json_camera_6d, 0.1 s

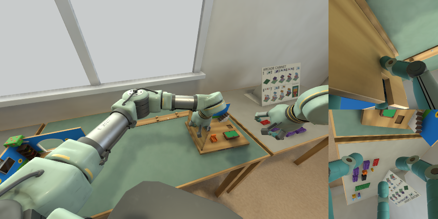R 436 57 503, 23 28 93, -3 -96 29, 49, tips 0 -41 146, 25 15 147, -24 14 147. L 172 88 652, -3 47 88, -97 18 -13, 22, tips 0 2 145, 21 -17 149, -22 -18 149. Base. Camera 590, 0 -78 -63
{"right": {"position": [0.436, 0.057, 0.503], "rotation": [-0.974, 0.092, 0.207, -0.028, -0.956, 0.294], "gripper": 0.049, "thumb": [0.000, -0.041, 0.146], "index": [0.025, 0.015, 0.147], "middle": [-0.024, 0.014, 0.147]}, "left": {"position": [0.172, 0.088, 0.652], "rotation": [0.221, 0.864, -0.452, -0.975, 0.181, -0.130], "gripper": 0.022, "thumb": [0.000, 0.002, 0.145], "index": [0.021, -0.017, 0.149], "middle": [-0.022, -0.018, 0.149]}, "base": [0.000, 0.000, 0.000]}

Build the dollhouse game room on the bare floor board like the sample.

{"right": {"position": [0.436, 0.057, 0.503], "rotation": [-0.974, 0.092, 0.207, -0.028, -0.955, 0.294], "gripper": 0.049, "thumb": [0.000, -0.041, 0.146], "index": [0.024, 0.014, 0.147], "middle": [-0.025, 0.014, 0.146]}, "left": {"position": [0.174, 0.089, 0.653], "rotation": [0.220, 0.860, -0.460, -0.975, 0.179, -0.132], "gripper": 0.019, "thumb": [0.000, -0.012, 0.136], "index": [0.019, -0.007, 0.147], "middle": [-0.018, -0.007, 0.147]}, "base": [0.000, 0.000, 0.000]}
